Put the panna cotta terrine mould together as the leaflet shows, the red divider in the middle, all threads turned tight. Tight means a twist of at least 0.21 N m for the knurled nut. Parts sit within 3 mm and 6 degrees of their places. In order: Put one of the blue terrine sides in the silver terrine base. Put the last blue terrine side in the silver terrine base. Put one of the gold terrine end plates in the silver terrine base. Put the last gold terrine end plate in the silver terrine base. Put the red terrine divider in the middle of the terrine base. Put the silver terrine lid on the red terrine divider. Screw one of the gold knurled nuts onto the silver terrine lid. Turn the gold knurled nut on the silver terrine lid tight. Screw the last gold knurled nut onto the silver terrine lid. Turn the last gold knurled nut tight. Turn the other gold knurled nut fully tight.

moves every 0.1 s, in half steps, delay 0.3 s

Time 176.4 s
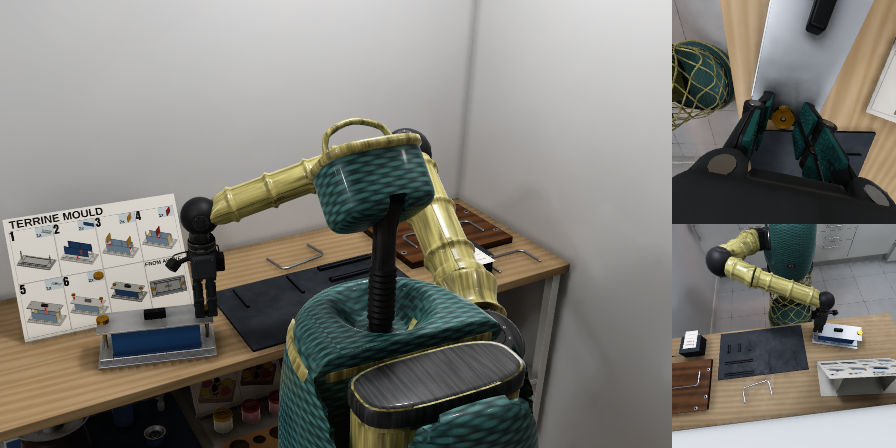C525 R426740642500600500468500595036e541650657

R500500500500398500500
R500500498500398500500
R500500498500396500500
R500500500500396500500
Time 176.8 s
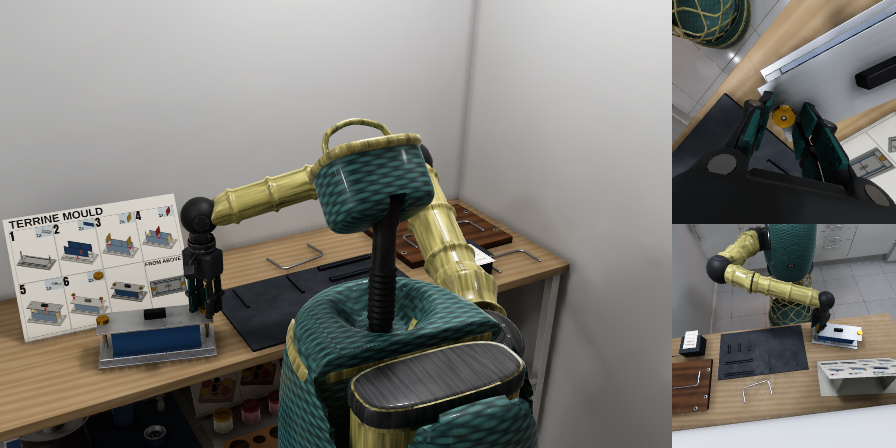C525 R426740642500600500410500544036e542658660

R500500500502398500500
R500500500502398500500
R500500498500396500500
R498500500500404500500
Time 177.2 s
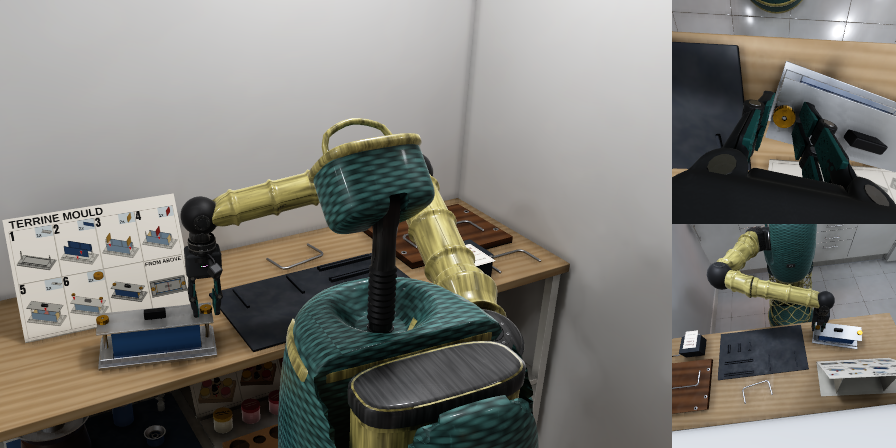C525 R426740642500600500406500466036e543664663

R500500500500424500500
R500500498500442500500
R500500498502460500500
R500500500502476500500
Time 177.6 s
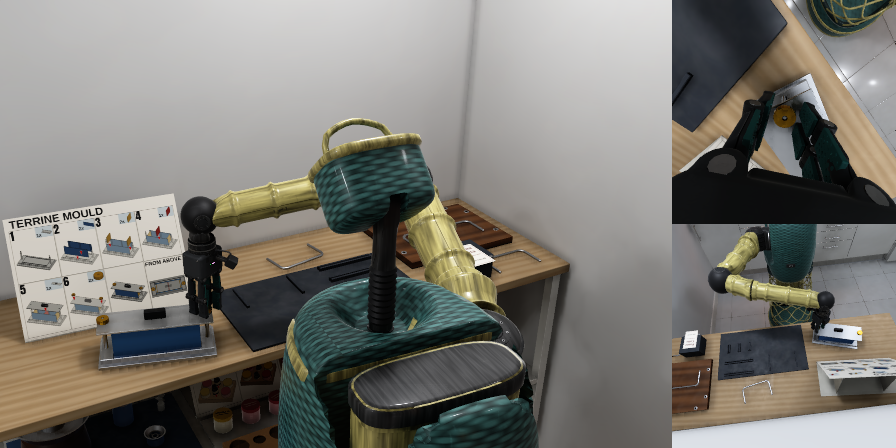C525 R426740642500600500454500411036e544670664

R500500500500490500500
hold
hold
R500500498500500500481
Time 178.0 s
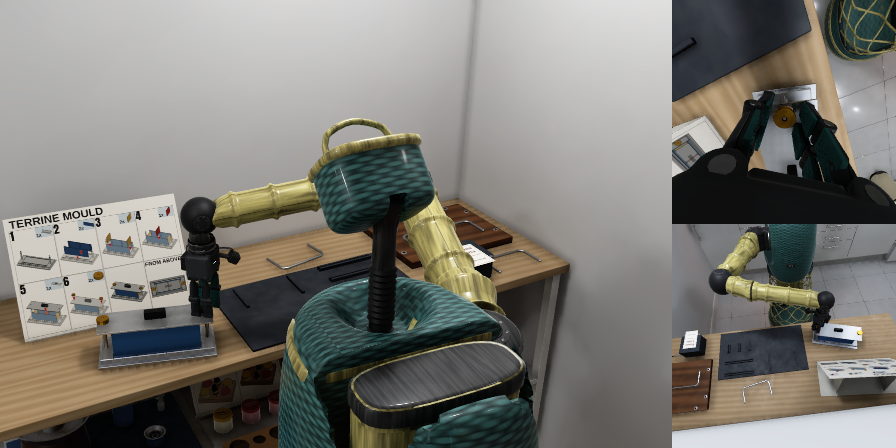C525 R426740642500600500479500402036e544672665

hold
hold
hold
R498500500500506500500
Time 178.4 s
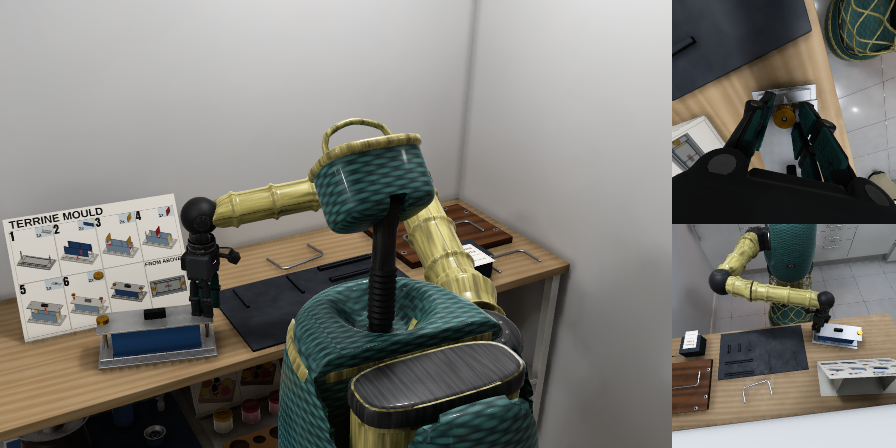C525 R426740642500600500479500402026e544672665

R498500500500520500500
R498500500500540500500
R498500500500564500500
R498500500500584500500
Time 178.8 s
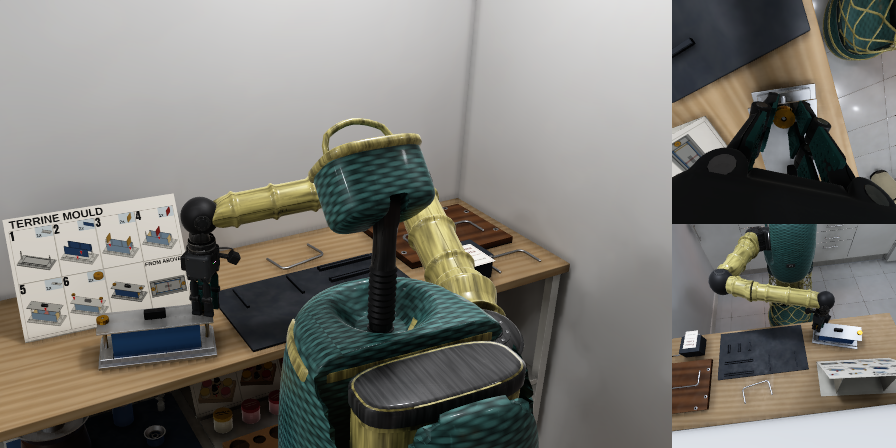C525 R426740642500600500476500403024e544672665

R498500500500596500500e499482494
R498500500500602500500
R498500500500604500500
R498500500500604500500
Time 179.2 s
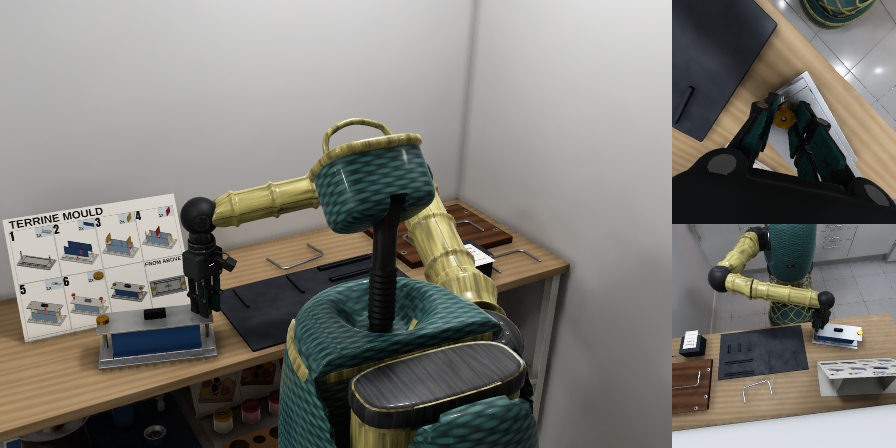C525 R426740642500600500430500429024e543668664

R498500500500604500500
R498500500500604500500
R498500500500606500500
R498500500500606500500
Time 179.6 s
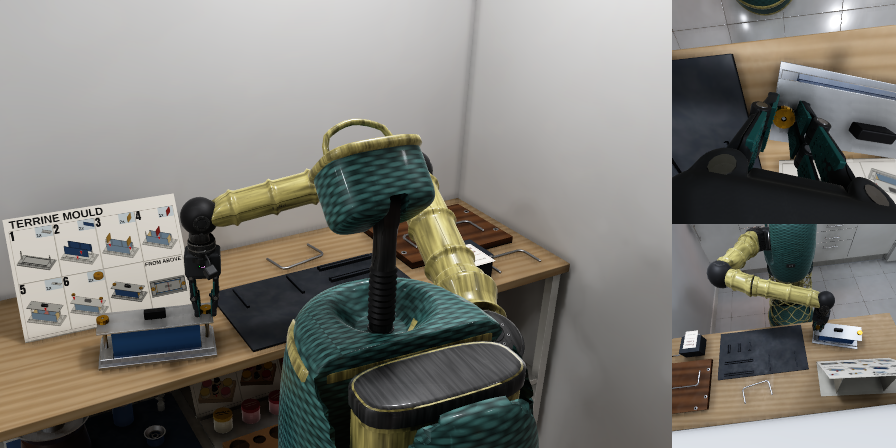C525 R426740642500600500400500499024e543663662

R498500500500604500500
R500500500500604500500
R500500500500604500500
R500500500500604500500
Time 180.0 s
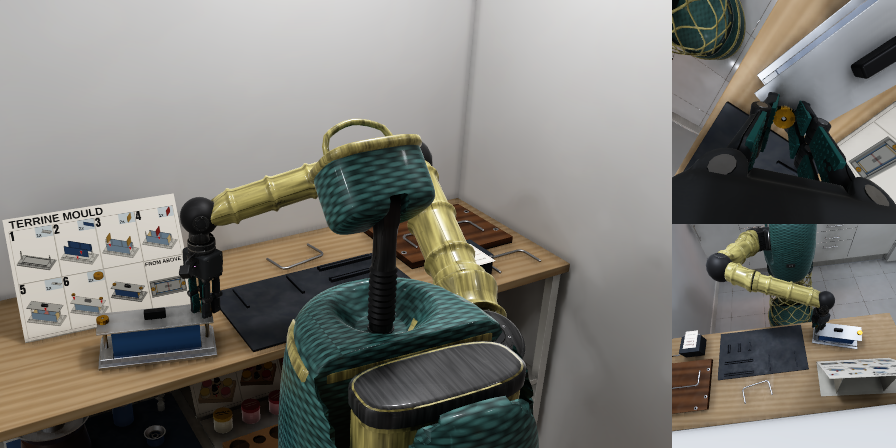C525 R426740642500600500430500571024e542656659

R498500500500604500500
R500500500500604500500
R500500500500604500500
R500500500500606500500
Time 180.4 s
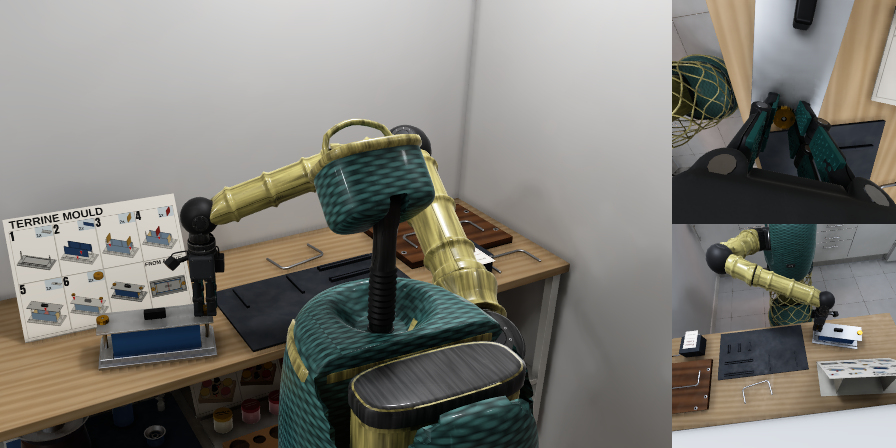C525 R426740642500600500502500600024e540648655

R500502500500608500500
R500502498500608498500
R500502498500608498500
R500502498500608498500
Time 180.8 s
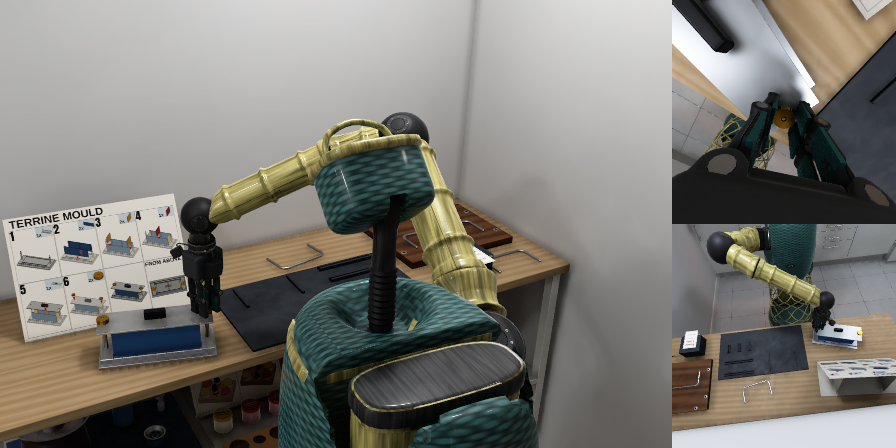C525 R426740642500600500574500567024e538638650

R500502500502608498500
R500502500502608498500
R500502500502608498500e462448441
R500502500500608498500
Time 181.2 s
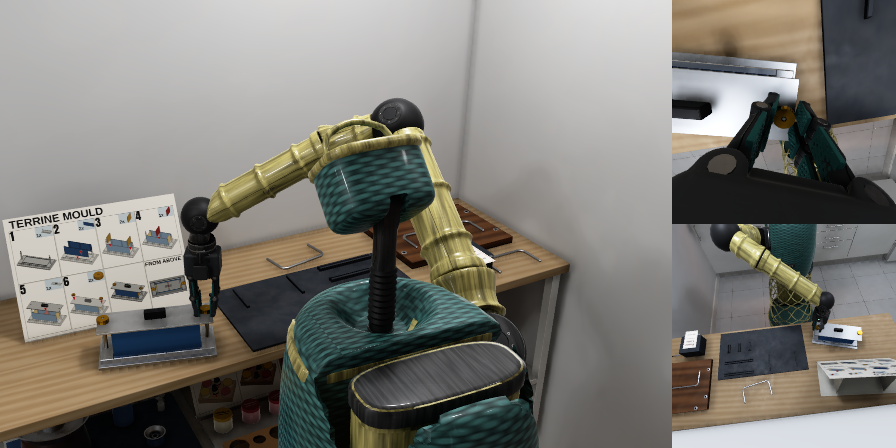C525 R426740642500600499599500490024e533628642

R500502500502594498500
R500502500502574498500
R500502500502552500500
R500502500500534500500
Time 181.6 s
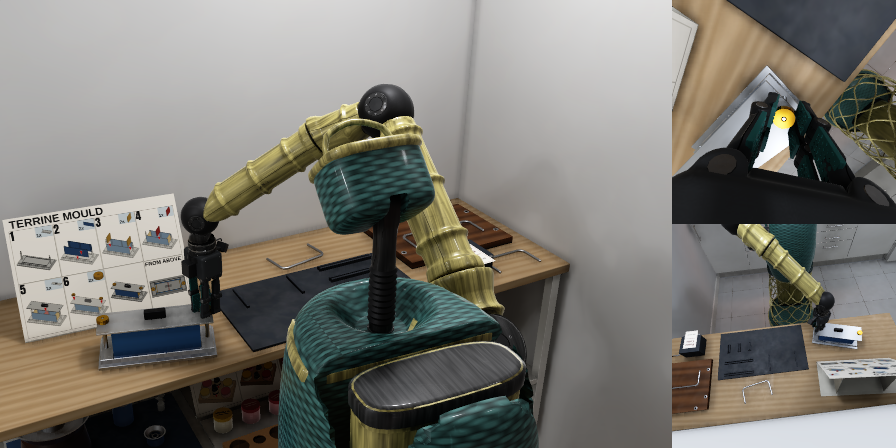C525 R426740642499600499560500420024e527618630

R500502500500520500500
hold
hold
R500500500500500500500
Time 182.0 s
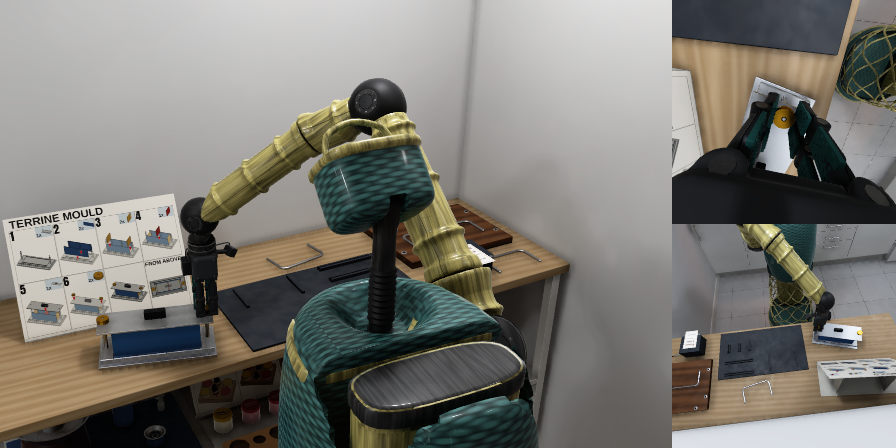C525 R426740642500600500528500404024e522613622

hold
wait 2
R500502500500482500511
R500502500500464500500
R500502500500442500500
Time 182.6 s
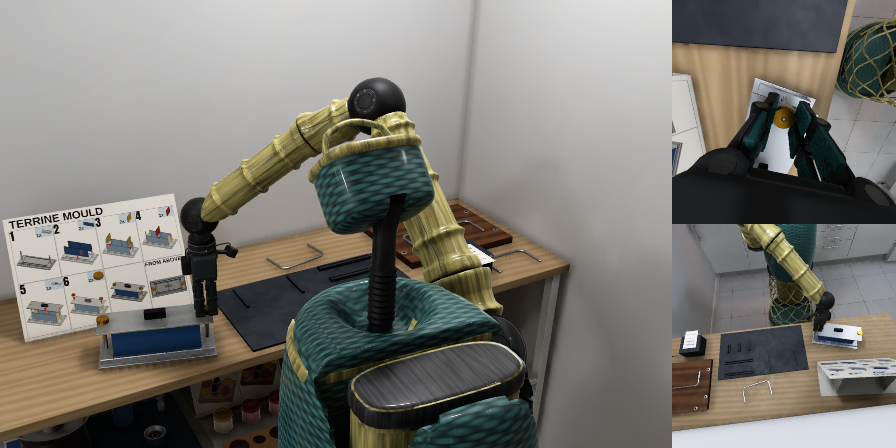C525 R426740642500600500526500403024e521612622

R500500500500422500500
R500500498500406500500
R500500500500396500500
R498500500500392500500
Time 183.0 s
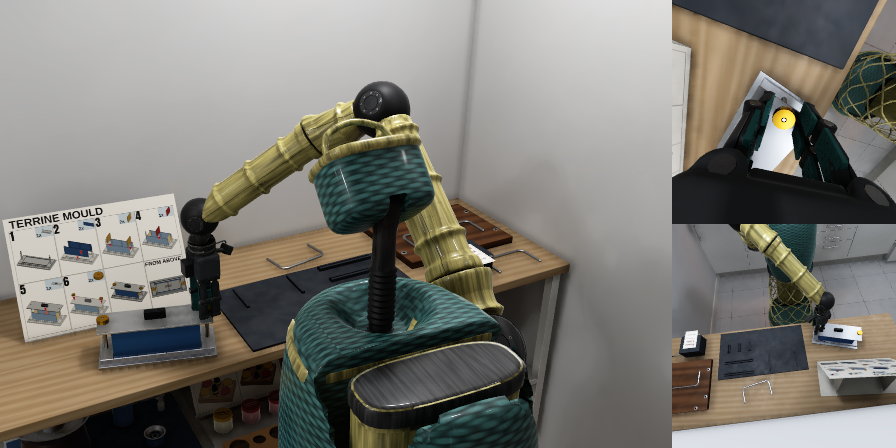C525 R426740642500600500557500418036e524615626

R498500500500392500500
R500500498500392500500
R500500500500392500500e523544538
R500500500500392500500
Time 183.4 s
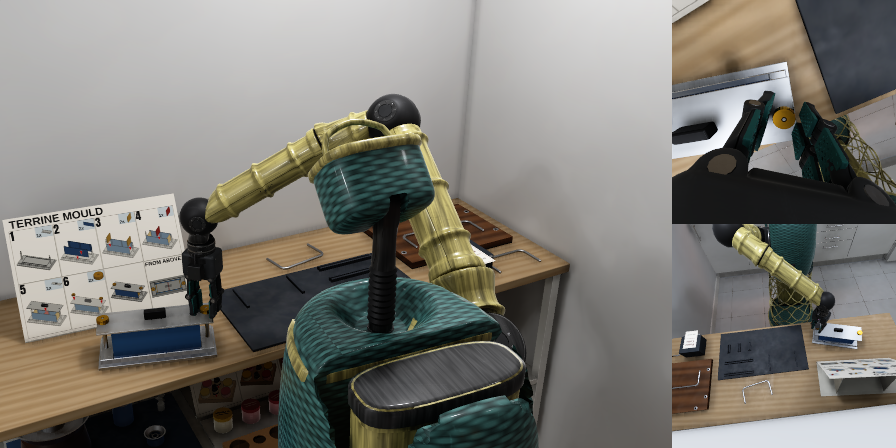C525 R426740642500600500599500484036e531625639

R500500498500392500500
R500500498498392500500
R500500500498394500500
R500502500500394500500
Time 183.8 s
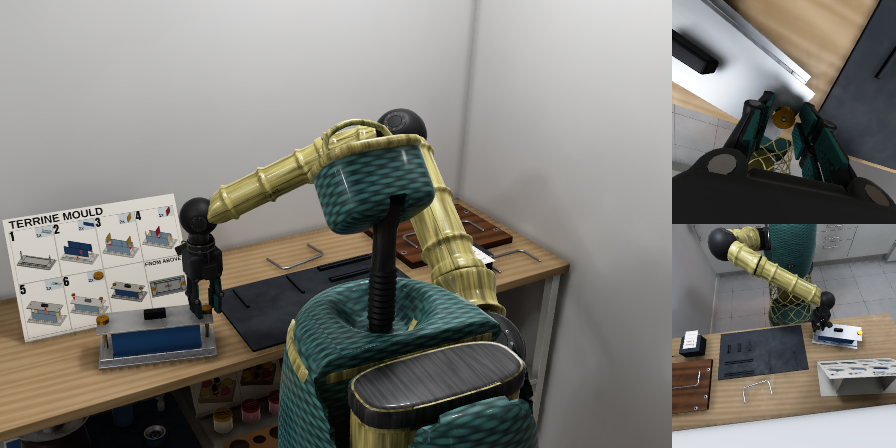C525 R426740642501600500578499562036e536636647

R500500500500396500500
R500500498500398500500
R500500500500398500500
R500500500500396500500
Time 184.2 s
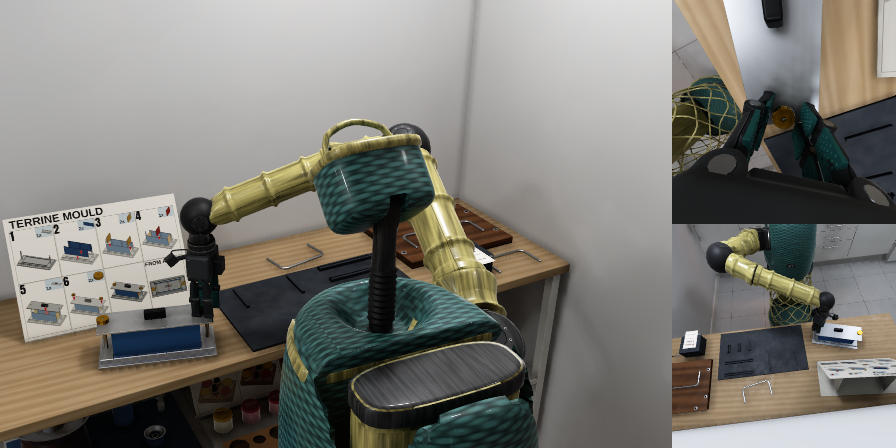C525 R426740642500600500507500600036e540646654

R500500500500396500500
R498500498500398500500
R498500498500398500500
R500502500500400500500
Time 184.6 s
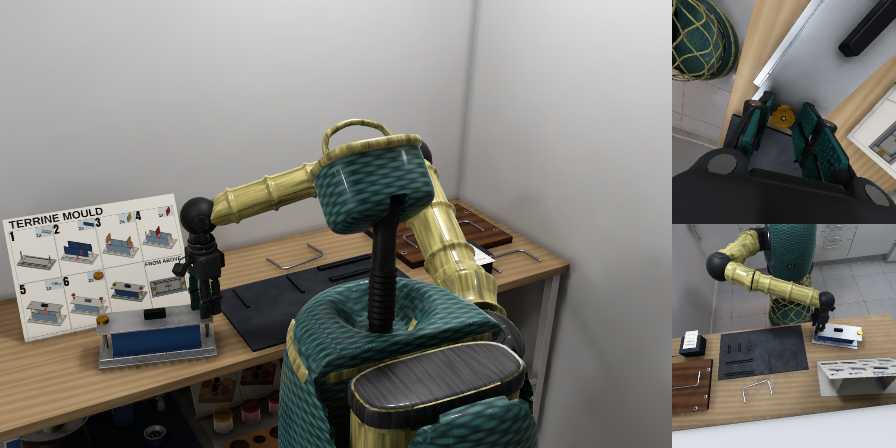C525 R426740642500600500434500575036e542655659

R500500500500406500500
R502500500500418500500
R500500500500434500500
R500500498500456500500
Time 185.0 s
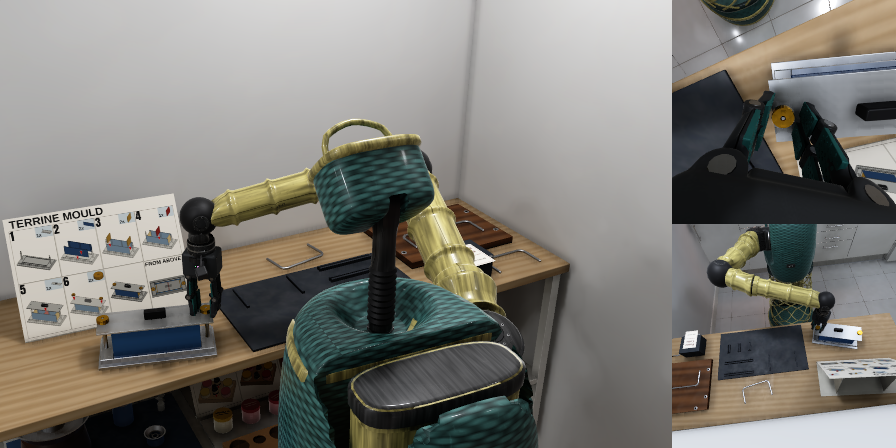C525 R426740642500600500400500507036e543662662

hold
hold
R500500500500500500464
hold
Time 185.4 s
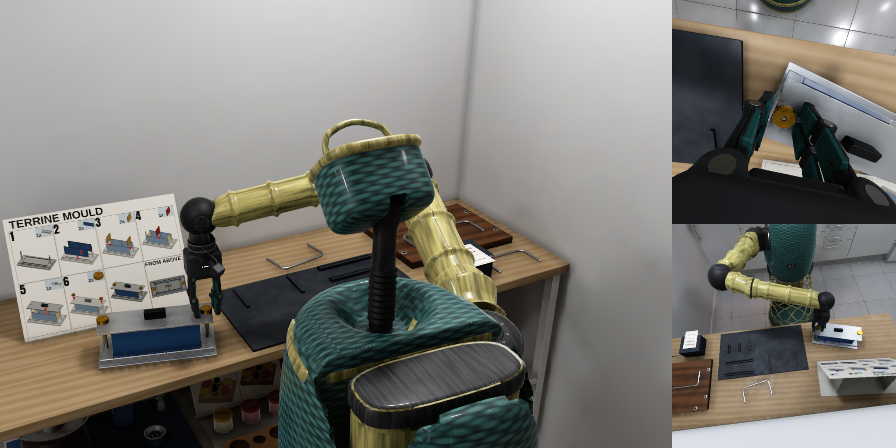C525 R426740642500600500406500465036e543666663

hold
hold
hold
R500500498500510500500
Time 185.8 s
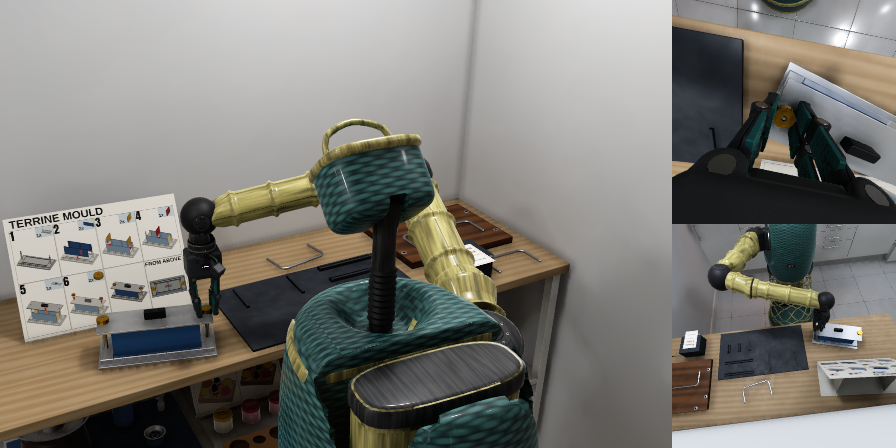C525 R426740642500600500406500465025e543666663

R500498498500526500500
R500498498500548500500
R500498498500570500500
R500498498500586500500
R500498498500596500500
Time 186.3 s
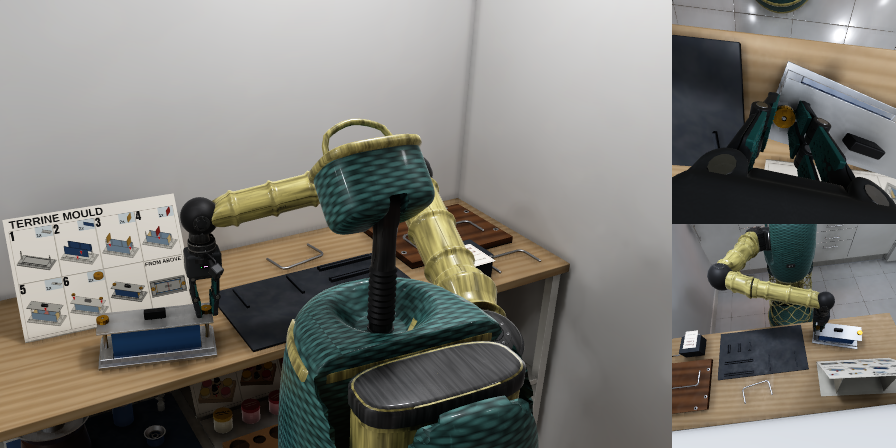C525 R426740642500600500404500474024e543665663

R500498498500602500500
R500498498500602500500
R498500498500602500500
R498500498500604500500
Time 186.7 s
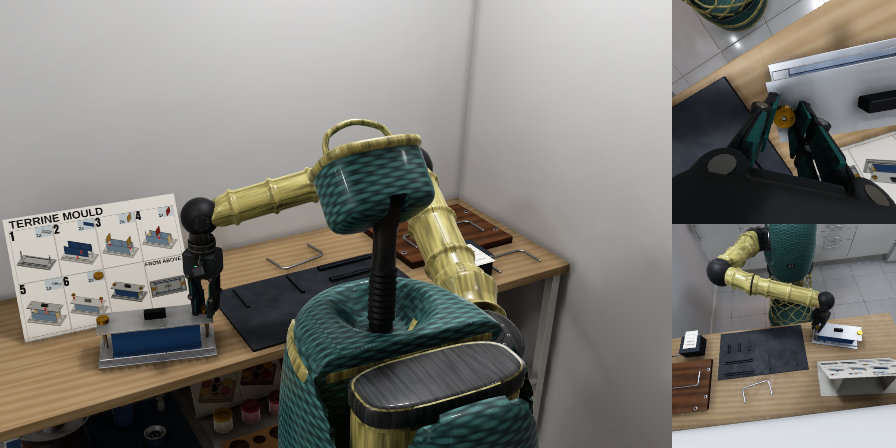C525 R426740642500600500407500536024e543660661

R498500498500596500500
R498500500500574500500
R498500500500558500500
R498500500500554500500
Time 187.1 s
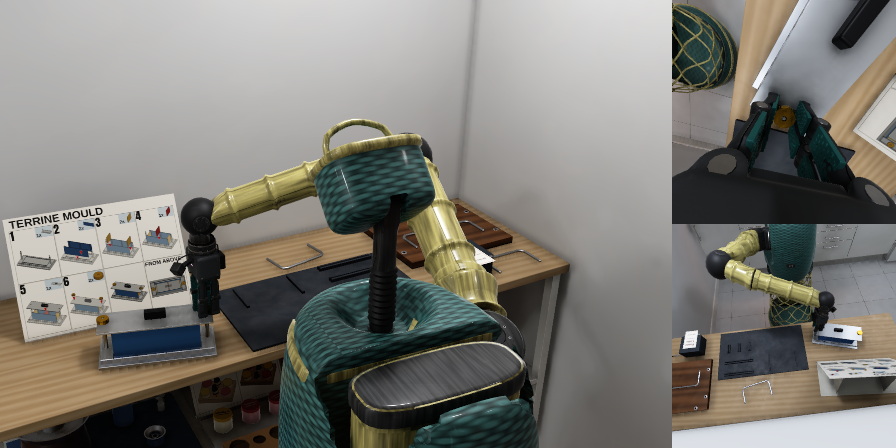C525 R426740642500600500460500592024e541652657

R498500500500552500500
R498500500500552500500
R498500500500552500500
R498500500500552500500
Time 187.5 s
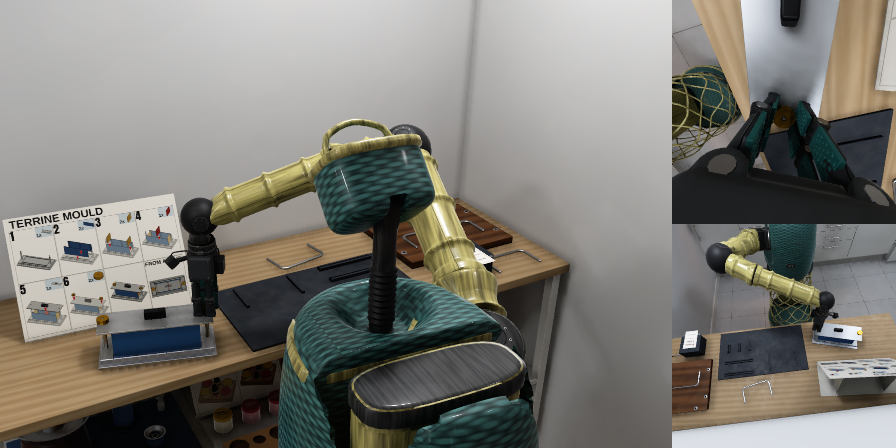C525 R426740642500600500509500600024e540647655

R498500500500552500500
R498500500500552500500
R498500500500552500500
R498500500500552500500
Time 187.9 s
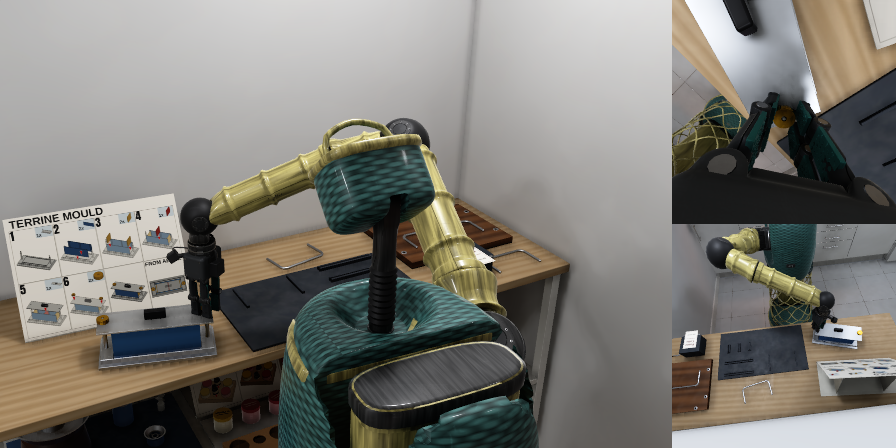C525 R426740642500600500547500588024e538642652

R498500500500546500500
R500500500500532500500
R500500500500522500500
R500500500500518500500
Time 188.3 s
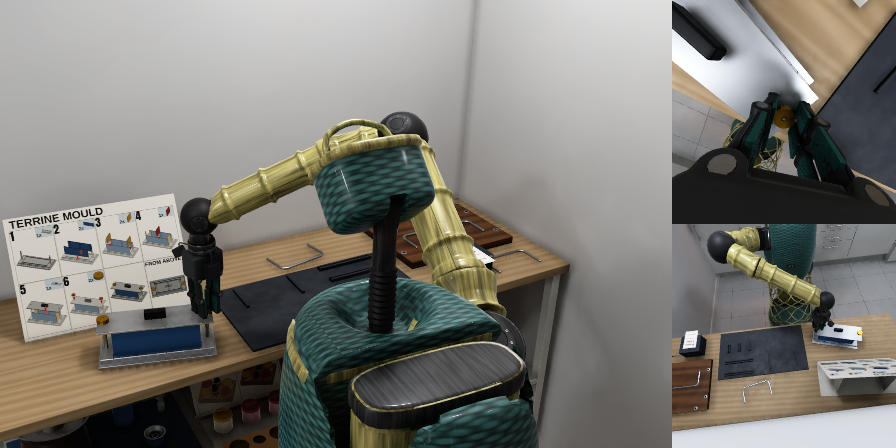C525 R426740642500600500578500563024e537637649

R500500500500518500500
R500500500500518500500
R500500500500518500500
R500500500500520500500
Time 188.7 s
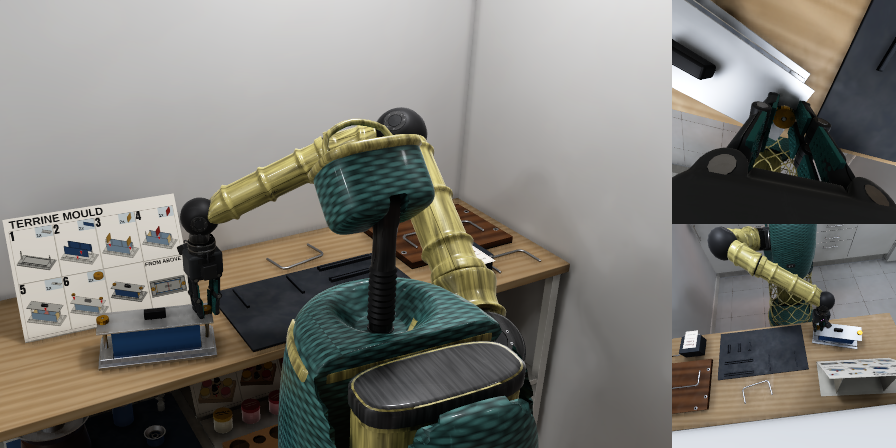C525 R426740642500600500589500546024e536635647

R500500500500520500500
R500500500500518500500
R500500500500518500500
R500500500500518500500
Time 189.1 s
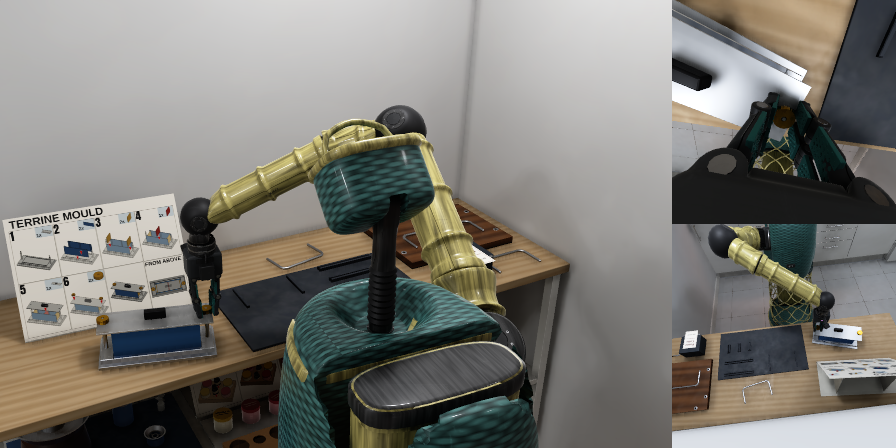C525 R426740642500600500594500534024e535633646

R500500500500520500500
R500500500500520500500
R500500500500518500500
R500500500500518500500
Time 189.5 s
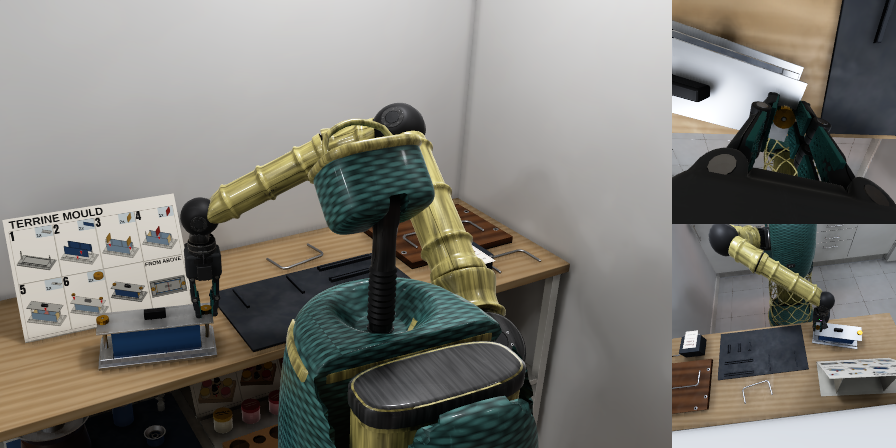C525 R426740642500600500598500522024e535632644

R500500500500520500500
R500500500502520500500
R500500500502520500500
R500500500500520500500
